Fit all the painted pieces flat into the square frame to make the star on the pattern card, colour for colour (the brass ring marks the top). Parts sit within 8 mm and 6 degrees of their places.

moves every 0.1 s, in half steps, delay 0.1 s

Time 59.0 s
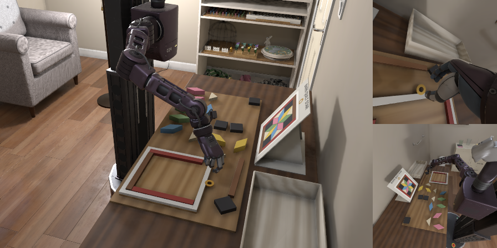C533 R536684469493600507570510429030t512518605i520561606m505561605r491534555l482533550e465614510

R587510542494440493500e557516504
R583522540493442492500e556530508
R568538533493452490500e550536512
R547548523496464489500
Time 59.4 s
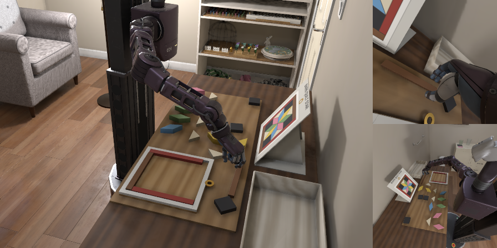C533 R552689476496600501592504461030t512518605i520561606m505561605r491534555l482533550e477619512

R523540513497480492500
R507530508
R500514504
hold
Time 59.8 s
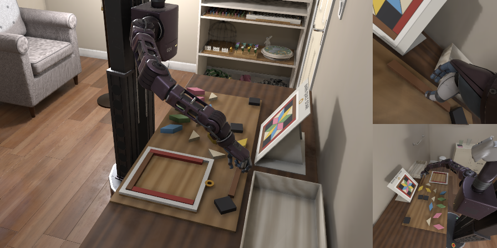C533 R556695478499600500595501469030t512518605i520561606m505561605r491534555l482533550e480625513

hold
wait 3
R498496504
hold
hold
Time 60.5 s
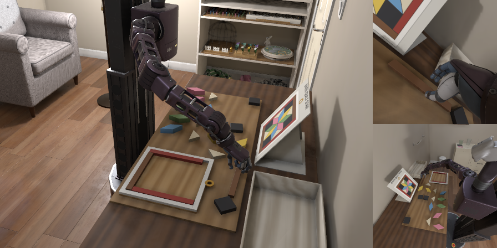C533 R556695478500600500595500469030t512518605i520561606m505561605r491534555l482533550e480624513

R499498502
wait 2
R502510505
R504522506499502497500
R504530506
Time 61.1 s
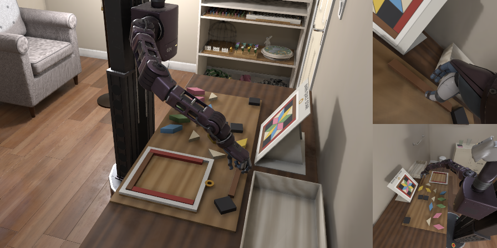C533 R556697478500600500595500469030t512518605i520561606m505561605r491534555l482533550e481626514

R499532502
R499524502
R499518502t500506500i500493500m500495500
R498510504
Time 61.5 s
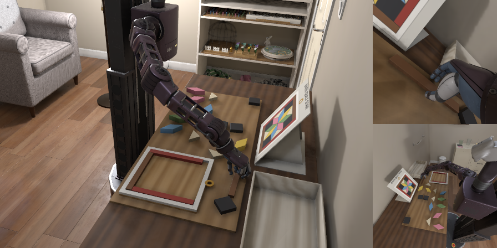C533 R556703478501600500595499469029t513519605i520560606m505560605r491534555l482533550e482630515

R498508504t500506500i500493500m500495500
Rt500505500i500493500m500494500
Rt500500499i500498500m500495500
Rt500499500i499498499m500494500
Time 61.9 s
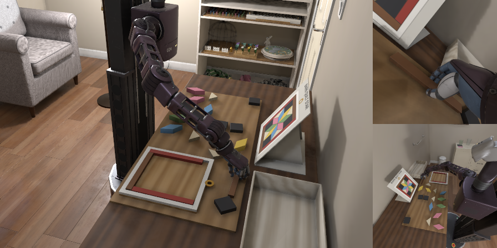C533 R556704478501600500595499468018t512523605i521553607m505554606r491534555l482533550e483630515

Rt501506498i499495498m500499498r500500499l500500499
R499498502t501508499m500500499r500500498l500500498
hold
Rr500500498l501500498
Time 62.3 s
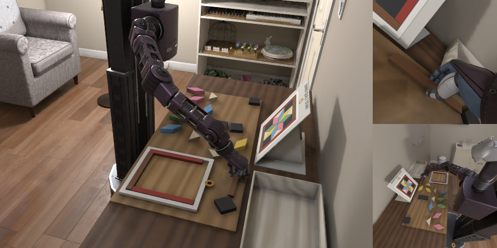C533 R556704478501600500595499468018t513523605i520552606m505554605r491534554l482533549e483631515

R501494503m500498499r500500498l501500498
R499486502r500500498
R498476504
R498468504
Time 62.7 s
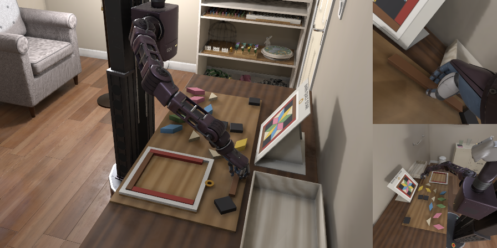C533 R556702478501600500595499468017t512523605i520552606m505553605r492534552l482533547e482629515

R488454501
R469432495499498502500
R439432490
R408456485502498501500
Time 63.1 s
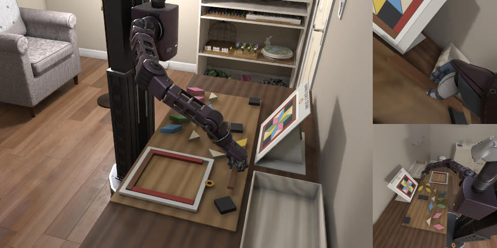C533 R550691477500600499595500469017t512523605i520552606m505554605r492534552l482533547e473622511

R390484481502496501500
R385500478
R398514482500496500500
R424528488
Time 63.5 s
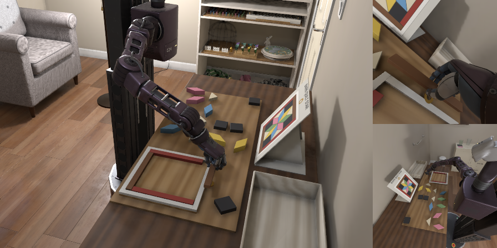C533 R528690472500600500596500471017t512523605i520552606m505554605r492534552l482533547e455620511

R455534493
R481530498
R496520500
Re507498499
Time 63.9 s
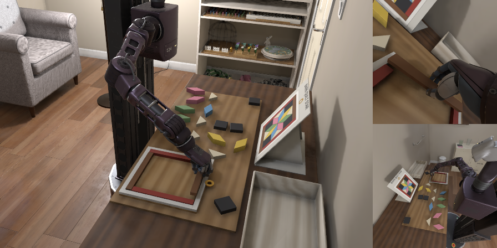C533 R523696471500600500596500472017t512523605i520552606m505554605r492534552l482533547e452622511

hold
hold
hold
R500502504504502500500
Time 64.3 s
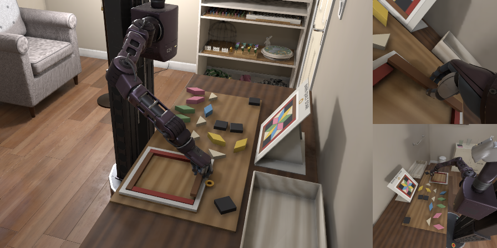C533 R523696471500600500596500472017t512523605i520552606m505554605r492534552l482533547e453621511

R500508504508504501500
R498512504
R499514502502502501500
R499512502
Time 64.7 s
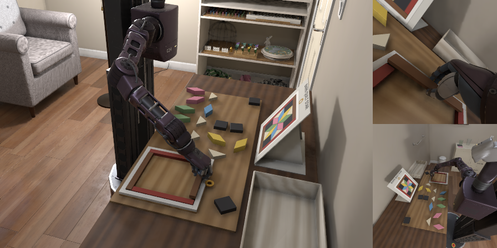C533 R522699471499600504595502470017t512523605i520552606m505554605r492534552l482533547e454623511

R501510503
hold
R501502503
hold
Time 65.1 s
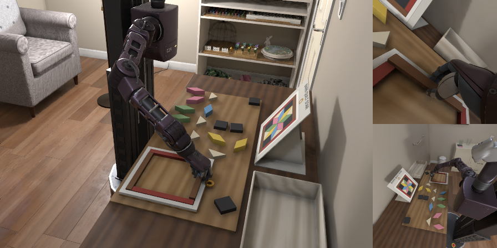C533 R523700471500600503595501470017t512523605i520552606m505553605r492534552l482533547e455624511

hold
R499502502499500502500
R499504502497502503500t501505499i500498500m500499500
Rt500502500i500499500m500499500
Rt500499500i500501500m500501500
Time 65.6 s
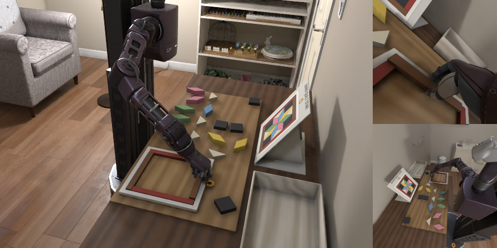C533 R523700471499600502595501469018t512522605i521552606m505553605r492534552l482533547e455623511

Rt500497500i500504500m500503500
Rt500496500i500505500m500505500
hold
hold
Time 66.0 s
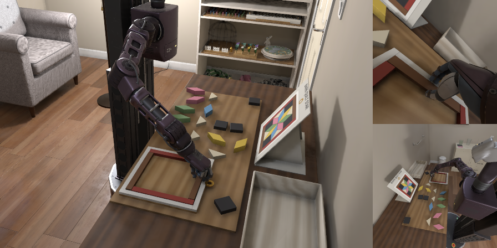C533 R522700471499600502595501469024t512518605i520554605m505556605r492534552l482533547e455623511

Ri500505501m500503501
R501504503501500498500i500505501
R498506504496500485500i500506501m500503501
R498508505492498470500
R496510505489500462500m500503501
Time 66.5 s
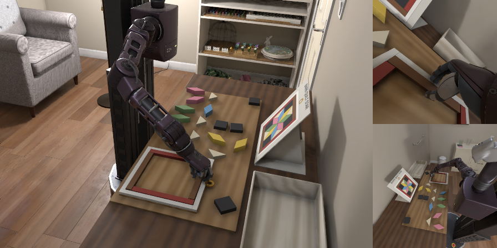C533 R523700471503600501595497469026t512517605i520555605m505557605r492534552l482533547e454624511

R497510503490500465500i500503501m500503501
R496506500493502477500t500501500i501500500m500503501
Ri500498500m500501501
R502506501498500499500i500497500m500498500
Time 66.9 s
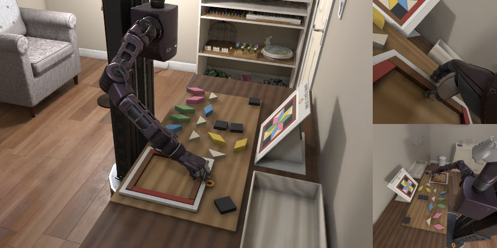C533 R522701471526596495591473470029t513519605i521560606m505560606r492534552l482533547e445630514

Ri500498500
R501504503m500498499
R499504502t499499499
hold
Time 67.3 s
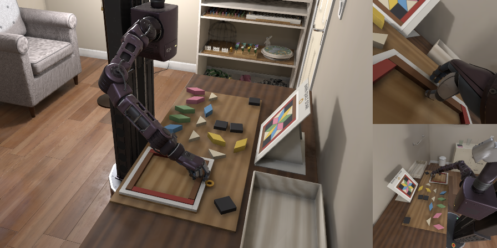C533 R522701471526596494592474470025t513520605i521558606m505558605r492534552l482533547e445630514

Rt499497500
hold
Rt498496501
hold
R501496503
R501486503t498495500
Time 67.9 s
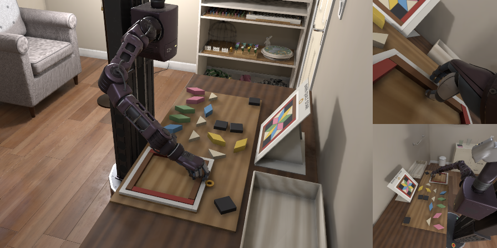C533 R522701471526596494592473470025t513520604i521557606m505557605r492534552l482533547e445630514

R501474503499500497500t498484499i500513499m500512500r500500502l500500501
R501466503t500481499i499520499m500520500
R514454513500498500500t501486500l500500502
R536440527500498504500t502494500m500510500r500500502
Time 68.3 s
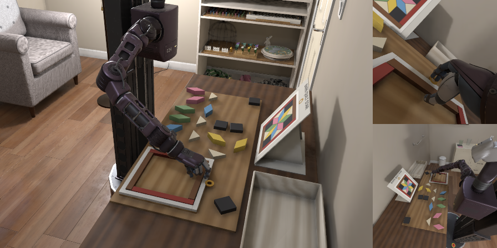C533 R522696471527596494591473470055t511503604i520572605m505571605r492534553l482533548e443625514

R557440548501498507500i500503500e513466491
R569458560501498507500l500500501
R578476571501496507500r500500501l500500501
R582488575501498507500
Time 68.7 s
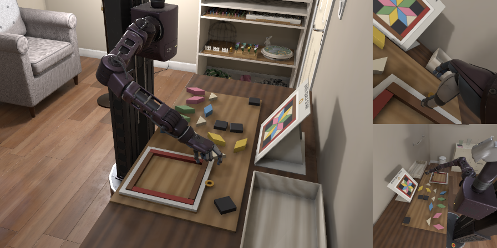C533 R533687481523597495593477472064t513501604i520578605m505577605r492534555l482533549e447620512

R583496579501498507500
R582498581501498507500
R576498583501496507500
R575498587501496507500
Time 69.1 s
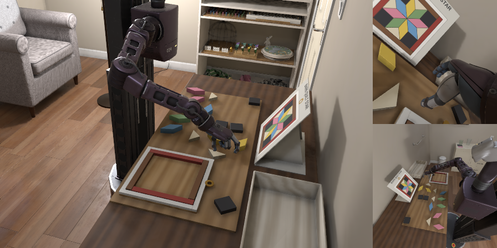C533 R549686497518598497595482474064t513501604i520578605m505577605r492534555l482533550e459624511

R573500590501496507500
R572500592501498507500e572518506
R568498592501498507500e575512510
R564496595502498505500e573512513
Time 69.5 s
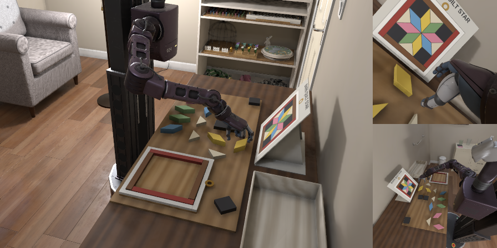C533 R564686515513599498596487475064t513501604i520578605m505577605r492534555l482533550e473628512

R561498598500496504500
R558500599500496504500
R556500600499498506500
R552498603499498506500
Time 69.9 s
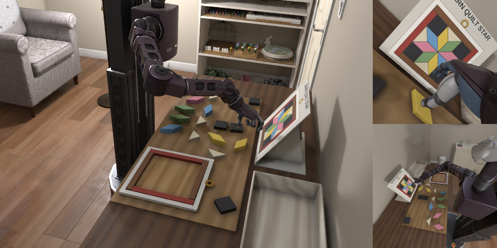C533 R576686534509600499597491478064t513501604i520578605m505577605r492534555l482533550e489632518

R548498603500498504500e577510537
R544498606500498504500e575510543
R542500607500498504500e574510549
R538498610501498503500e569506551
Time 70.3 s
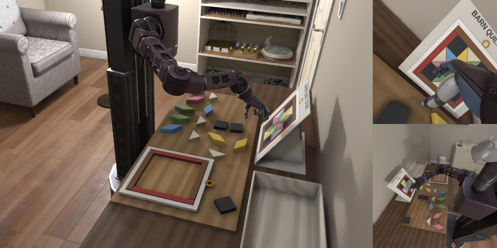C533 R584686553505600499597495478064t513501604i520578605m505577605r492534555l482533550e501633524

R534498608501498503500e569500556
R529498610501498503500e567500561
R526500611501498503500e562504566
R523500614499498502500e559508573
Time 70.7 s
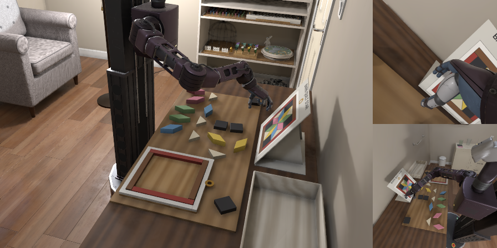C533 R591686575503600500598497480064t513501604i520578605m505577605r492534555l482533550e515634536

R519500612499500502500e554508575
R517498613e550500578
R514502614499498502500e546498582
R510510614e541504589
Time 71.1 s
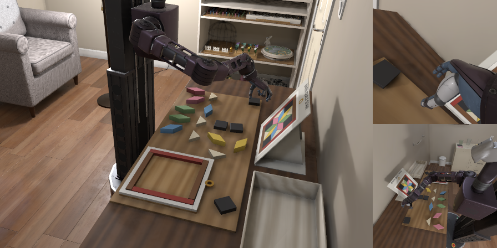C533 R596686600501600500598499480064t513501604i520578605m505577605r492534555l482533550e529635556

R506522604e528514583
R505532581e515520568
R501536555
R498530528
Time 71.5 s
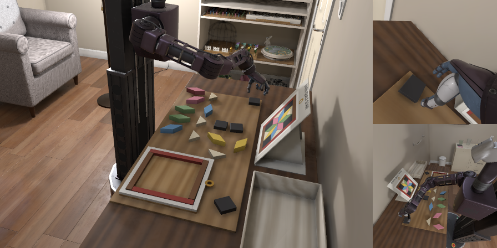C533 R597691619500600499598500481064t513501604i520578605m505577605r492534555l482533550e533638570

R498520510
R499510502
hold
hold
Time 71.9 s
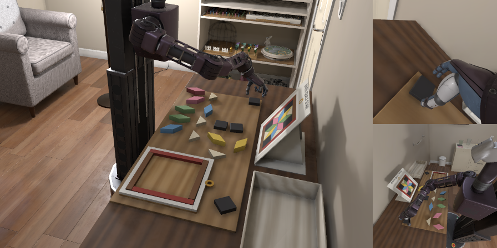C533 R597695621501600499598499481064t513501604i520578605m505577605r492534555l482533550e533640572

hold
hold
R499500502502500501500
R498500499
hold
